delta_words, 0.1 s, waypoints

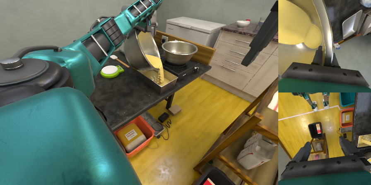R 215 86 136, 0 100 0, -62 0 79, 94. L -47 215 692, -53 80 26, -84 -49 -23, 19. Camera 545, 0 68 73, 100 0 0

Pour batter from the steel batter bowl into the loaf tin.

R left 1 up 1 near 1 tipaway 0 L left 53 down 21 away 12 tipnear 3 tipright 20 close 18
